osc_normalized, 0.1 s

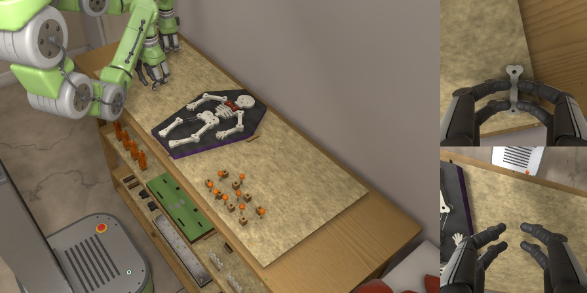R 452 68 90, 0 0 -100, -26 96 0, 23, tips 18 -20 147, 18 19 146, -18 19 147, -18 -19 147. L 656 309 15, 0 0 -100, 30 95 0, 7, tips 19 12 130, 18 -11 130, -18 -11 131, -18 12 131. Base. Camera -20 -911 893, 42 55 -72, 80 -60 2

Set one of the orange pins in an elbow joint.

[0.005, -0.058, 0.000, 0.000, 0.000, 0.028, 0.64, 0.000, 0.000, 0.000, 0.000, 0.000, 0.000, 0.000, 0.000, 0.000, 0.000, 0.000, 0.000, 0.000, 0.000, 0.006, 0.000, 0.000, 0.000, 1.00, 0.000, 0.000, 0.000, 0.000, 0.000, 0.000, 0.000, 0.000, 0.000, 0.000, 0.000, 0.000, 0.000, 0.000, 0.000]
